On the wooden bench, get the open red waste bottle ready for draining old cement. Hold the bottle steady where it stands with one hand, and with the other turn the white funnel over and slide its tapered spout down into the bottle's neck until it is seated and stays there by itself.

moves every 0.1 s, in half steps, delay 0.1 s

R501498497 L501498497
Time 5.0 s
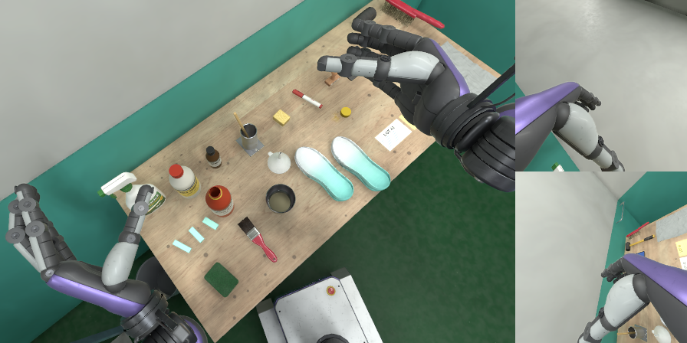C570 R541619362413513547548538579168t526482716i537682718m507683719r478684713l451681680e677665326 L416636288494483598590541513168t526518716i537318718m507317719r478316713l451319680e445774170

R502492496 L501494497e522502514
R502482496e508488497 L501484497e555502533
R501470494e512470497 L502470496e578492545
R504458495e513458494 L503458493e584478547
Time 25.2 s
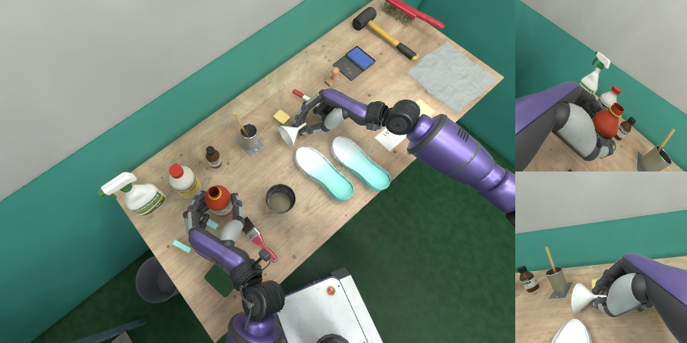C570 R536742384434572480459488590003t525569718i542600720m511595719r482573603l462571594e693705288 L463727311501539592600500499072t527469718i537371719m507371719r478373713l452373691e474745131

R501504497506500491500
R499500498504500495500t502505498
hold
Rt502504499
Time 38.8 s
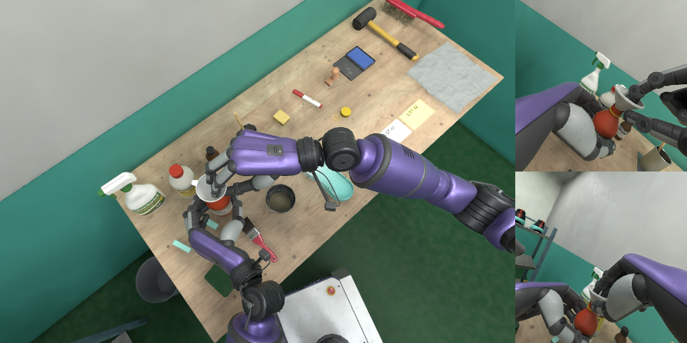C570 R470697311437575482422438512012t526558718i542595720m511598719r482575598l461573589e653702295 L463727311501539592600500498072t526469718i537371720m507370719r478373713l452373691e474745131

Rt500497500i500512500r500499509l502496509
Ri500504500m500503500r500499506l502496506
Rl502497506
Rr500500503l501499504
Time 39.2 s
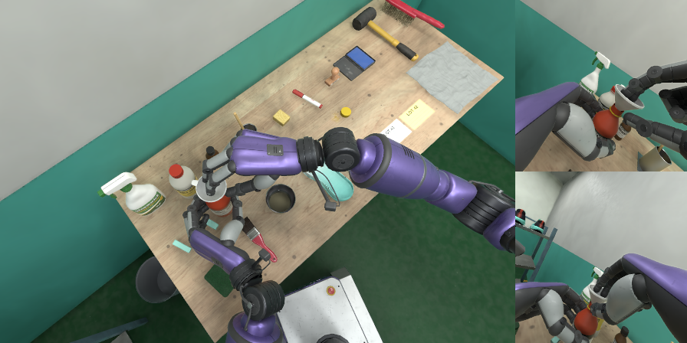C570 R470697311437575482422438512030t526553718i542610720m511610720r483571608l462568599e653702295 L463727311501539592600500498072t526469718i537371720m507370719r478373713l452373691e474745131

Rr500500504
Rl500500503
Rr500500504l500501502
Rr500500504
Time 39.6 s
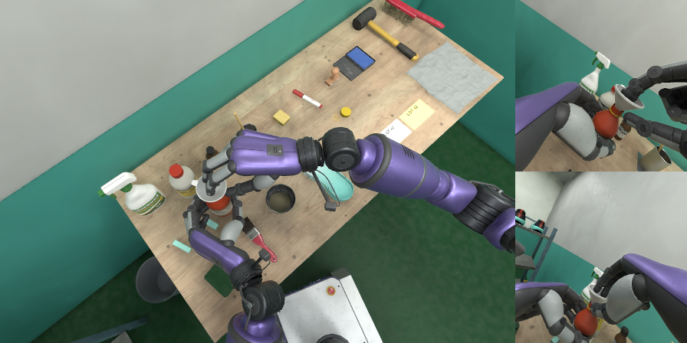C570 R470697311437575482422438512030t526554718i542610720m511610719r483571612l462568603e653702295 L463727311501539592600500498072t526469718i537371720m507370719r478373713l452373691e474745131

hold
R502498496 Lt500493499i499504499m500502500
R504494495 Lt500498500i500501500m500501500r500501500
R508488494 Lt500501500i500499500m500499500r500499500l500499500
R516480494 Lt500502500i500498500m500498500r500497500l500497500
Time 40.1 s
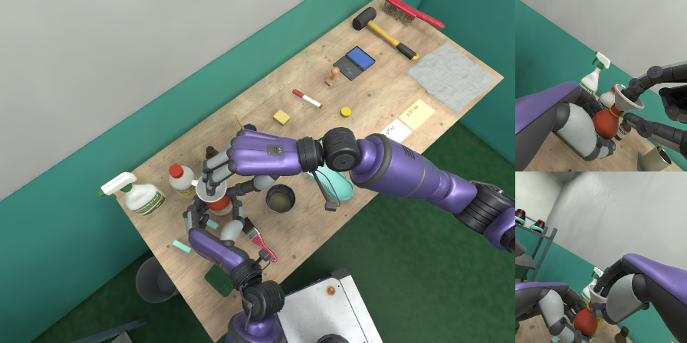C570 R470697311437575482422438512030t526554718i542610720m511610719r483571615l462569604e653702295 L463727311501539592600500498073t526470718i536371719m507370720r478373713l452373691e474745131

R521472496 Lt500503500i500496500m500496500r500496500l500496500
R526464495 L502498492t500504500i500495500m500495500r500495500l500495500
R529456493 L502496484t500510500i500487500m500488500r500485500l500482500
R531448492 L501492473t500517500i500481500m500482500r500479500l500475500
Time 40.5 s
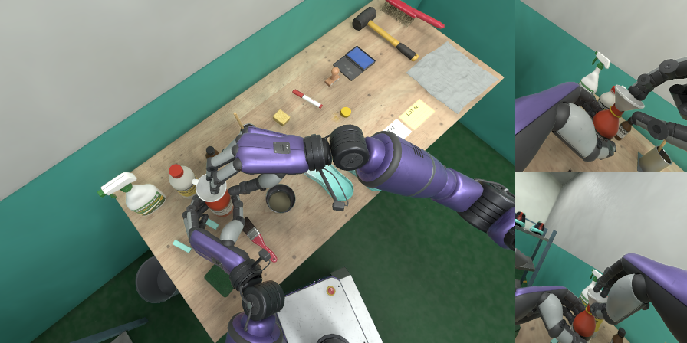C570 R474691311437575482423438513030t526554718i542610720m511610719r483571615l462569604e657701296 L463727310501539592600500498080t526473718i537367720m507366720r478369713l452369691e474745131

R531442492499498498500 L500488464t500516500i500481500m500481500r500479500l501481500e489496491
R532438493 L501484454r500487500e486496483
R532436493 L501482447l501499500e488496474
R532436491 L501478437l500498500e488496467
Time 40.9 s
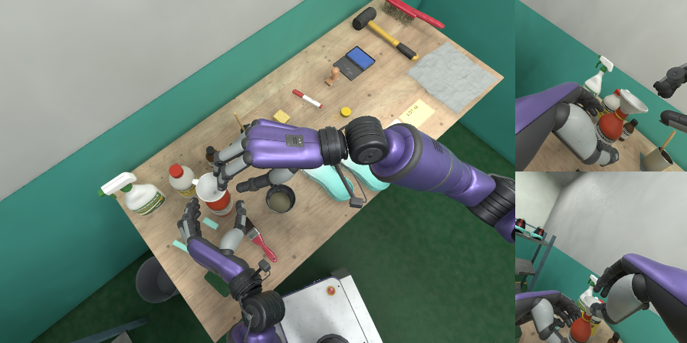C570 R481679310437575482423438513030t526554718i542610720m511610719r483571615l462569604e661697299 L462725303501539592600500499118t526490718i537346720m507346720r478345713l453345691e473745125

R532436493 L500474431l499497499e486492464
R527442494 L499472433l499497499e488492467
R522450493 L500474442e490494473
R517466493 L500482457e491496487
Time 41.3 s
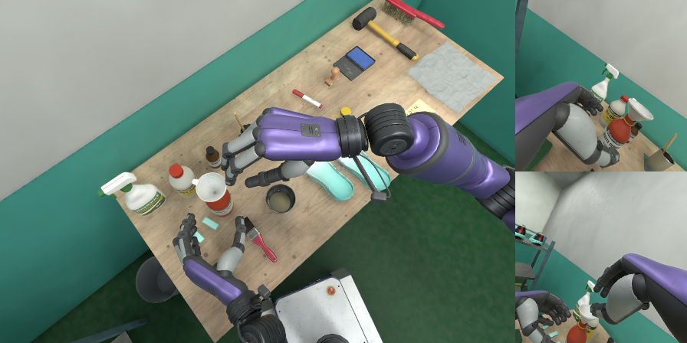C570 R487666309437575482423438513030t526554718i542610720m511610719r483571615l462569604e664691303 L462720289502539592600500498121t526492718i537345720m507344720r478344713l453346692e471743113

R512476497 L501488473e493498500
R506486498 L503494486e496502512
Le496504519
R499500496
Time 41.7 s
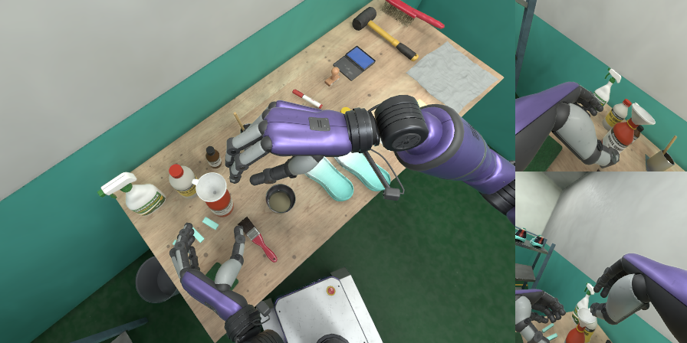C570 R490661309437576482422438513030t526554718i542610720m511610719r483571615l462569604e665688305 L462717283502539592600500498121t526492718i537345720m507344720r478344713l452344691e470742107

hold
hold
hold
hold
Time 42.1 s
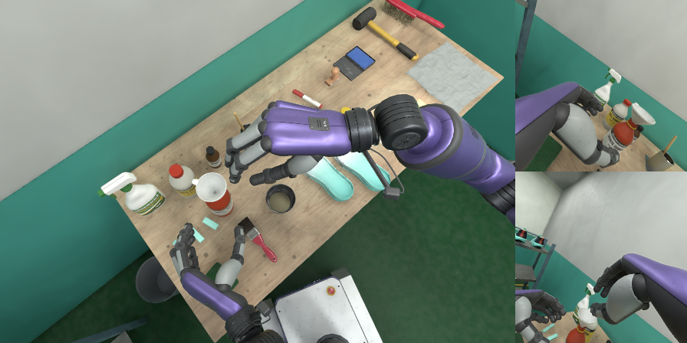C570 R490661308437576482422438512030t526554718i542610720m511610719r483571615l462569604e665688305 L462717283501539592600500498121t526492718i537345720m507344720r478344713l452344691e471742107

hold
hold
hold
hold
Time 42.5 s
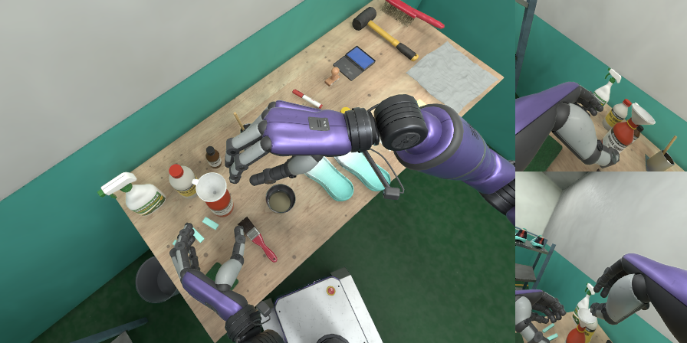C570 R490661308437576481422438512030t526554718i542610720m511610719r483571615l462569604e665688305 L462717283501539592600500498121t526492718i537345720m507344720r478344713l452344691e471742107

hold
hold
hold
hold
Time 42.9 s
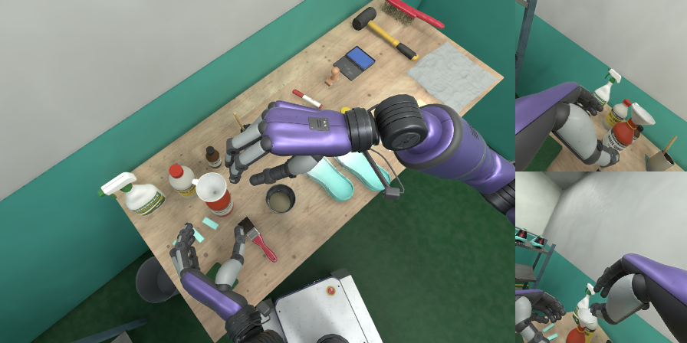C570 R490661308437576481422438512030t526554718i542610720m511610719r483571615l462569604e665688305 L462717283501539592600500498121t526492718i537345720m507344720r478344713l452344691e471742107

done
